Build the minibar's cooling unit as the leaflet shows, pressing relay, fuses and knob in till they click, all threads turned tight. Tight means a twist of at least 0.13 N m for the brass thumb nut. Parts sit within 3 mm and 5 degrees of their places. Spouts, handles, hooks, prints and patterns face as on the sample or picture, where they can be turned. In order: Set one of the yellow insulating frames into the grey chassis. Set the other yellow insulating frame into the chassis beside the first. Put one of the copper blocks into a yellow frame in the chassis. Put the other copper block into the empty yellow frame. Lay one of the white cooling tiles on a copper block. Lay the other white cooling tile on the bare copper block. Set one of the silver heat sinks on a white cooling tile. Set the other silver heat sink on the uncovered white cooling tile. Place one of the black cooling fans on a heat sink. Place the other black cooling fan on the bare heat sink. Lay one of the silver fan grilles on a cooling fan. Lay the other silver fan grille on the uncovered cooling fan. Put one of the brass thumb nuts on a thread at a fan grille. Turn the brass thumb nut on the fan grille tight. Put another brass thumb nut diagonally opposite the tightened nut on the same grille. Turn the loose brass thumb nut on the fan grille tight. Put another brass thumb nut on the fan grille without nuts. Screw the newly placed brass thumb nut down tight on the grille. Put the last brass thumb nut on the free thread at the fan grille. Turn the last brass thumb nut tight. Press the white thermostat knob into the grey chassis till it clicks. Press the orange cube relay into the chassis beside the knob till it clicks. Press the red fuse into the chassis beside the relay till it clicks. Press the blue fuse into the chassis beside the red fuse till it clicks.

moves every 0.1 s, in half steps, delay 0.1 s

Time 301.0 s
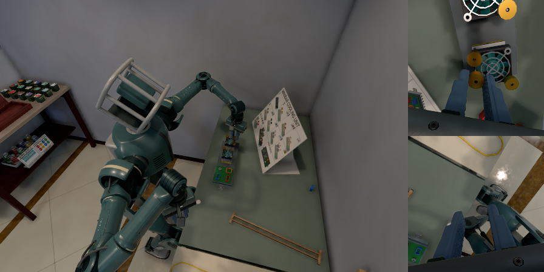C544 R472685338500600500411500454031e423661291 L537722473500600500418500558019e495662535

L474496404500466500500
L475500408498468501500
L483506433498476501500
L489510459500486500500
L496508482500494500500
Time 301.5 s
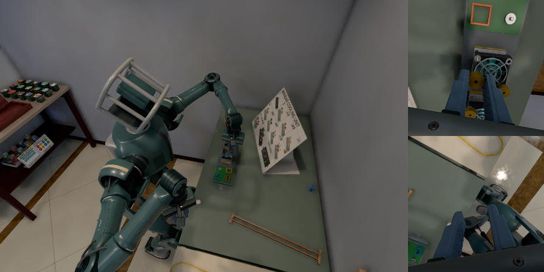C544 R472685338500600500411500454031e423661291 L531722449500600500406500533019e507656520

hold
L500500500
hold
hold
L500504500
L500506500
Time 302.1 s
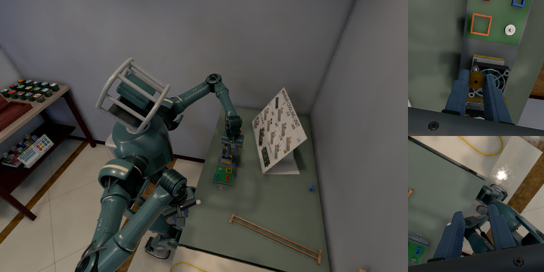C544 R472685338500600500411500454031e423661291 L530723447500600500405500531019e509656518

L500510500
L500510500
L500512500
L500512500
L500512500
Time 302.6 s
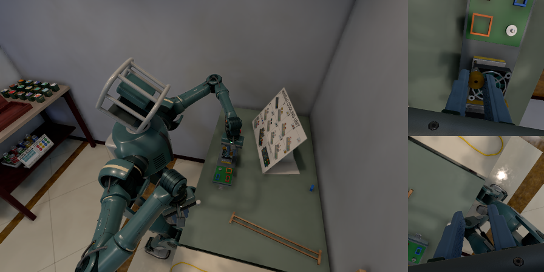C544 R472685338500600500411500454031e423661291 L530725447500600500405500531019e509657518

L500510500
L500510500
L500510500
L500510500
L500508500
